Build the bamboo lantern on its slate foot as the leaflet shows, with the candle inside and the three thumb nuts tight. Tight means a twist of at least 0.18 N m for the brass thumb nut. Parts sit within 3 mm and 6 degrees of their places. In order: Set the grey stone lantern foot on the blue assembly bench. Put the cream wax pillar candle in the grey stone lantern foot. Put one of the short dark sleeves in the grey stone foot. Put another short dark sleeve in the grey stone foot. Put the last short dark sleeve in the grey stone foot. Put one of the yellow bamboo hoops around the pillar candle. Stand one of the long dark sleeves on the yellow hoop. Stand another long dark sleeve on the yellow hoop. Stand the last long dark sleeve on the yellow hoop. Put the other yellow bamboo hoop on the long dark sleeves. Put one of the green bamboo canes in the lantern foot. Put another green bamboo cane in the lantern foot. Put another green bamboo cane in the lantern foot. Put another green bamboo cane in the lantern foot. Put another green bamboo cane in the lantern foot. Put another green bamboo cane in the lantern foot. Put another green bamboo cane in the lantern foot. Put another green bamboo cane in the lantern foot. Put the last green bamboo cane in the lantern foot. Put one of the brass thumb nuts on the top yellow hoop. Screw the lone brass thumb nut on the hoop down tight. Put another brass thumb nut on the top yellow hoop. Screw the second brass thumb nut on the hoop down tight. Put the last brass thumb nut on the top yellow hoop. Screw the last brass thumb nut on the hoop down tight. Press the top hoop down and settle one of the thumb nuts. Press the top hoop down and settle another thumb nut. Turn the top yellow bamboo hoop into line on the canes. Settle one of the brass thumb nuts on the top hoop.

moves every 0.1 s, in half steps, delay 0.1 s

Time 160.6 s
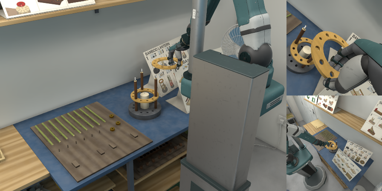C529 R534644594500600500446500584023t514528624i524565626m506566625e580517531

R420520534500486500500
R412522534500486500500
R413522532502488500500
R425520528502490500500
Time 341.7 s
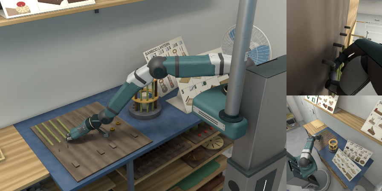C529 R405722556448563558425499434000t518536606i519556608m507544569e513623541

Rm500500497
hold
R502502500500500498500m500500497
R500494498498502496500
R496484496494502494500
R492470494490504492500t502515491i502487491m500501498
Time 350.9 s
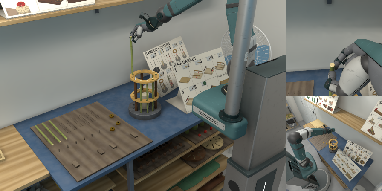C529 R481618614440579487476499597000t518536606i520555608m507545562e584540546

hold
R500504500
R500510502
R500512502
R502512502
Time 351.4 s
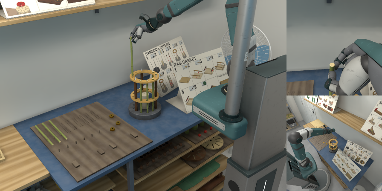C529 R481620614441579487476499597000t518536606i520555608m507545562e584540546

R502510500
R500508500
R500508500
R500508500
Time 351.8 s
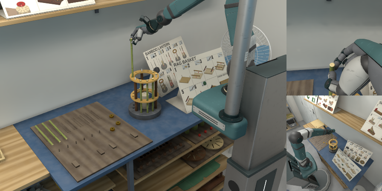C529 R481622614441579487476499597000t518536606i520555608m507545562e583540547

hold
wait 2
R500502500
R500504500
R500506500
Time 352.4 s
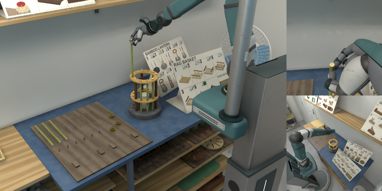C529 R481623614441579487476499597000t518536606i520555608m507545562e582540547

R500506502
hold
R502502500
hold
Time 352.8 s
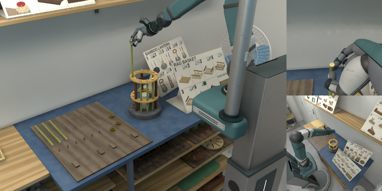C529 R481624614441579487476499597000t518536606i520555608m507545562e582540547

hold
R500506500
R500512500
R500520500
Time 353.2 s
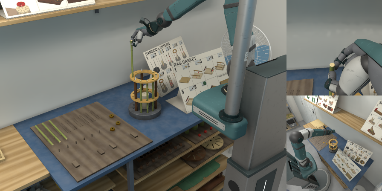C529 R481624614440579487476499597000t518536606i520555608m507545562e582540547

R500526500
R500534500
R500540500
R500546502
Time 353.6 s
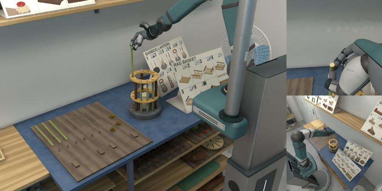C529 R481630614441579487476499597000t518535606i520555608m507545562e579541549

R500548502
R500546500
R500540500500500502500
R500534500
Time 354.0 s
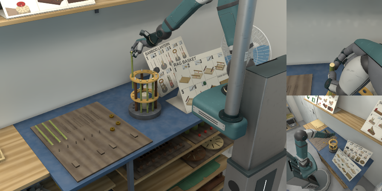C529 R481640614441579487476499597000t518536606i520555608m507545562e574543553

R502528500
R502518500
R500510500
R500504500
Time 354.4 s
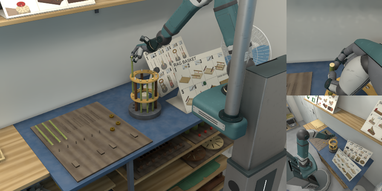C529 R481646614440579487477498597000t518536606i520555608m507545562e571545556

hold
hold
R500502500
R500506502
R500510502
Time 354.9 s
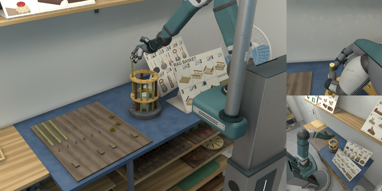C529 R481646614440579487477498597000t518536606i520555608m507545562e571545556

R502510500
R502510500
R502510500500500498500
R500512500
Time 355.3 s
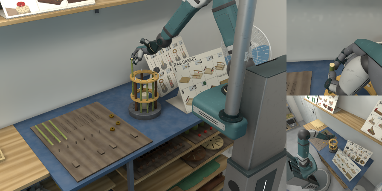C529 R481649614440579487477498597000t518536606i520555608m507545562e570546557

R500512500500500500500
R500510500
R500510500
R500512500
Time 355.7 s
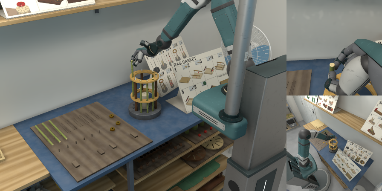C529 R481651614440579487476499597000t518536606i520555608m507545562e568546558

R500512500
R500512500
R502510500
R502510500
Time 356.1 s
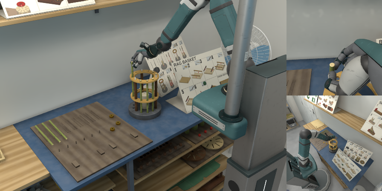C529 R481654614440579487476499597000t518535606i520555608m507545562e567547559

R500510500
R500512500
R500512500
R500512500
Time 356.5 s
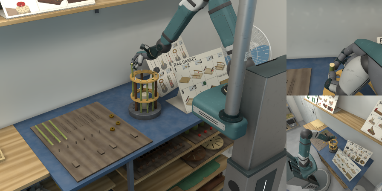C529 R481656614440579487476499597000t518535606i520555608m507545562e566548560

R500510500
R500510500
R502510500
R502512500
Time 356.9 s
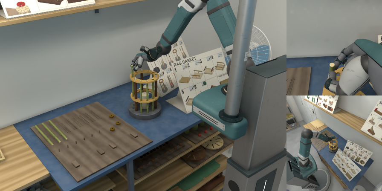C529 R481658614440579487476499597000t518535606i520555608m507545562e564549561

R500512500
R500512500
R500510500
R500510500
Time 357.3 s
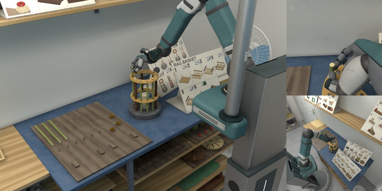C529 R481661614440579487476499597000t518535606i520555608m507545562e563550562

R500510500
R500512500
R500512500
R500510502
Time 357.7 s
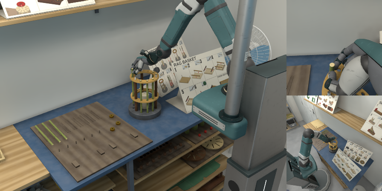C529 R481663614440579487476499597000t518535606i520555608m507545562e561551563

R500510500
R502510500
R502510500
R500506500
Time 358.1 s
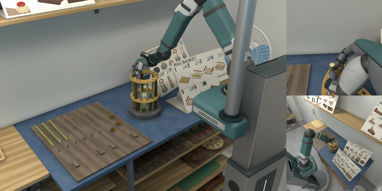C529 R481665614440579487476499597000t518535606i520555608m507545562e560553564

R500502500
R500500500t501510495i501491495
hold
Rt501511495i501490495
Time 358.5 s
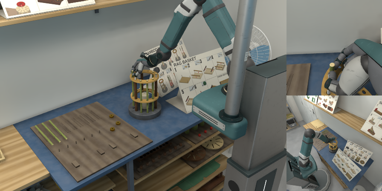C529 R481666614440579487476499597000t518536606i520555608m507545562e560553565

hold
hold
hold
Rt501507497i501494497
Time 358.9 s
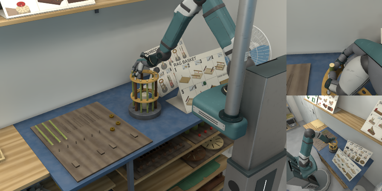C529 R481666614440579487476499597000t518536607i519555608m507545562e560553564

Rt500501499i500499499
Rt500498500i500502500
Rt500495501i500504500
Rt500492500i499509500m500499502
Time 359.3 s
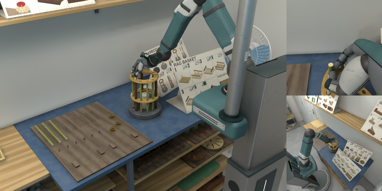C529 R481666614440579487476499597000t518535607i519556608m507545562e560553564

Rt499491500m500499506
Rt499493500
Rm500500506
Rt498497501m499500506
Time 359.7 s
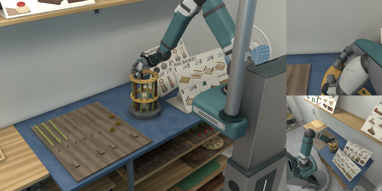C529 R481666614440579487477499597012t518527606i518564608m507544568e560553564

Rt498498500m499500505
Rm500500504
Rt498499500m500500502
hold
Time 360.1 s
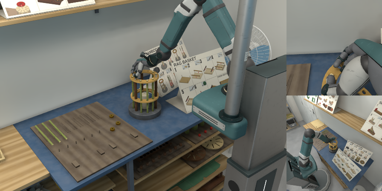C529 R481666614440579487477499597013t518526606i518565608m506544574e560553564

R500496500t498500501
R500478500502498498500
R500464500504494494500t499502500
R500462500509488488500t501503500
R498468500513482481500
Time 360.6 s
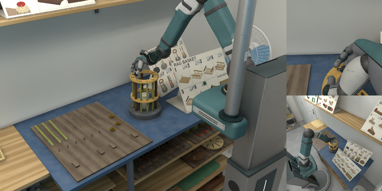C529 R481662614442581486475498597012t516527607i518565608m506544574e562551562

R494476502513478477500t501502500
R494484500513476477500
R496484500515476477500
R498484498515474477500
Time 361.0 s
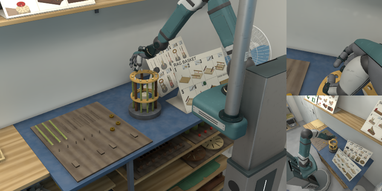C529 R481657614457589487460494591010t517529607i518565608m506544574e565548560

R496484498513474477500
R494486498513474477500
R494486498513474477500
R496484498513474479500
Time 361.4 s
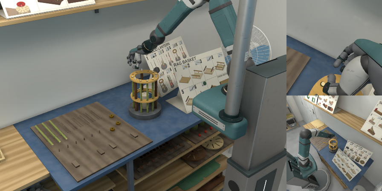C529 R481654614475596490442493581009t517530607i518565608m506544574e566548559

R498484498511472479500
R498486498511474479500
R496488500509476482500
R496492500507480486500
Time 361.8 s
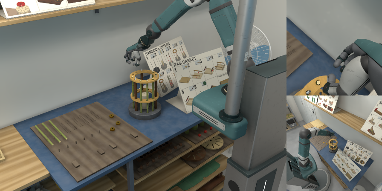C529 R481651614492600496426497567009t517530607i518565608m506544574e566547558

R498494500506486490500
R500496498504492494500
R500498498502496498500
hold
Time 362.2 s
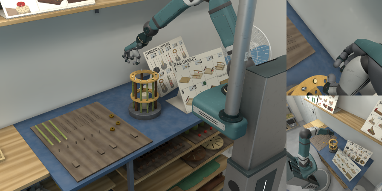C529 R481650614500600500419500559009t517530607i518565608m506544574e566548558

hold
B497500500
B488500500
B478500500
